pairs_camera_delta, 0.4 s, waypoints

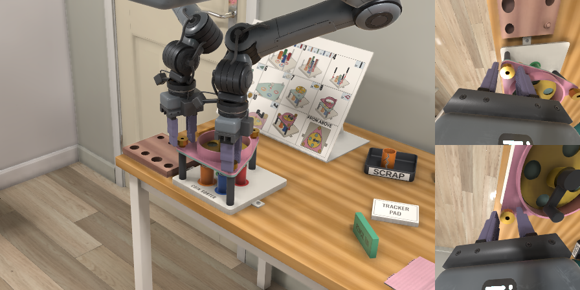R 31 39 1406, -1 90 45, 36 -41 84, 38. L -87 -17 1514, -1 90 44, 87 -21 44, 38. Base. Camera 770, 2 -90 -44

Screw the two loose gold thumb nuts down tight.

R: position x=+0 y=+0 z=+0 rotation rx=+0.4 ry=-45.7 rz=-22.3 | L: position x=+0 y=+0 z=+0 rotation rx=+0.9 ry=-45.6 rz=-22.6 | base forward=+0 left=+0 turn_left=+0.0
